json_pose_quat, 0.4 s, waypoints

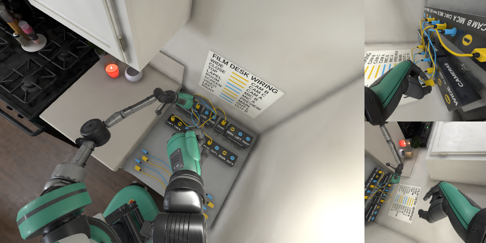R 473 119 597, 74 2 -67, -3 100 0, 16, tips 15 25 124, 15 68 125, 7 44 74, -10 40 66, -21 39 59. L 709 410 110, 68 29 -68, -42 91 -3, 7, tips 16 -31 125, 16 -61 126, 7 -45 63, -10 -43 56, -22 -42 51. Base. Camera 351 68 1028, 25 26 -93, 85 -52 8
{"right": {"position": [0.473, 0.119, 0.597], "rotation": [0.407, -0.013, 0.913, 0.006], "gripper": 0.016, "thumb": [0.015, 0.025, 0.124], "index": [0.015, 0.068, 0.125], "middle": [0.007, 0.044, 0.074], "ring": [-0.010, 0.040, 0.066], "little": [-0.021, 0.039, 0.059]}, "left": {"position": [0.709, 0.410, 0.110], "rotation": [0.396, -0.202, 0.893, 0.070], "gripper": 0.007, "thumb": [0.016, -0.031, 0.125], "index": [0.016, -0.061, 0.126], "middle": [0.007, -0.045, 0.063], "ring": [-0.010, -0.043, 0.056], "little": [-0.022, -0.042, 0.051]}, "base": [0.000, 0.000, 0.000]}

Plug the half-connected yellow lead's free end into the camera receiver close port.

{"right": {"index": [0.015, 0.069, 0.125], "middle": [0.007, 0.043, 0.073], "little": [-0.022, 0.039, 0.059]}, "left": {"position": [0.712, 0.411, 0.102], "rotation": [0.412, -0.212, 0.885, 0.046], "gripper": 0.000, "thumb": [0.018, -0.047, 0.119], "index": [0.018, -0.045, 0.120], "ring": [-0.010, -0.044, 0.055], "little": [-0.021, -0.042, 0.052]}}
